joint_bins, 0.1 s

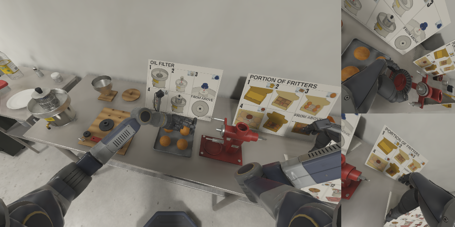R joints 22 37 39 116 -1 -115 -37, 358 -476 1071, 0 0 -100, 91 -42 0, 96, tips 15 -12 123, 21 106 124, 4 106 125, -13 107 122, -28 104 102. L joints 27 39 -67 81 70 -53 78, 497 -93 986, -25 -94 -21, -72 3 69, 75, tips 15 -3 125, 24 -92 126, 6 -94 125, -10 -42 56, -22 -41 51. Torso joints 668. Base. Head 0 50. Camera 111 -1 1525, 64 0 -77, 0 -100 0

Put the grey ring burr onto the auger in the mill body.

128 129 128 128 128 127 128 255 128 128 128 128 128 128 128 128 128 128 128 128 128 128 128 119 124 131 123 136 139 123 159 128 128 128 128 128 128 128 128 128 128 128 128 128 128 128 127 128 128 128 128 128
